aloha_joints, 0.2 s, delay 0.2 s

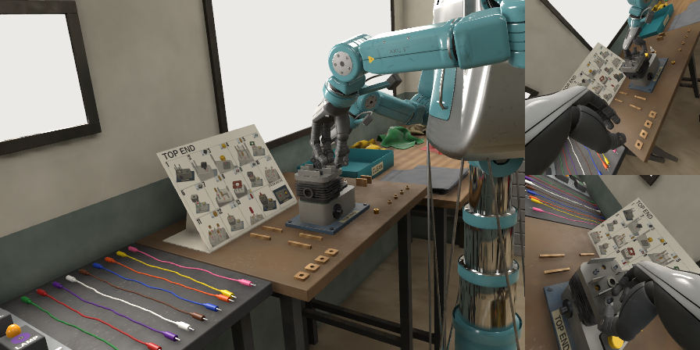R joints 10 12 -37 114 -7 -84 39, 397 -94 151, -2 1 -100, 100 0 -2, 11, tips 17 29 107, 17 65 108, 6 43 73. L joints 45 73 -55 118 86 -51 -19, 390 269 275, 0 0 -100, -57 82 0, 18, tips 15 -30 124, 21 -63 126, 4 -63 126. Torso joints 510. Base. Camera 389 1170 498, 16 -95 -26, -99 -13 -10
[0.782, 1.282, -0.956, 2.052, 1.500, -0.897, -0.327, 0.19, 0.015, -0.030, 0.124, 0.021, -0.063, 0.126, 0.004, -0.063, 0.126, 0.169, 0.214, -0.651, 1.982, -0.120, -1.470, 0.688, 0.11, 0.017, 0.029, 0.107, 0.017, 0.065, 0.108, 0.006, 0.043, 0.073, 0.510, 0.000, 0.000, 0.000]

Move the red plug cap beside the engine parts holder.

[0.782, 1.281, -0.956, 2.052, 1.500, -0.897, -0.327, 0.19, 0.015, -0.030, 0.124, 0.021, -0.063, 0.126, 0.004, -0.064, 0.126, 0.188, 0.209, -0.640, 2.031, -0.106, -1.536, 0.670, 0.11, 0.017, 0.029, 0.107, 0.017, 0.065, 0.108, 0.006, 0.044, 0.074, 0.510, 0.000, 0.000, 0.000]
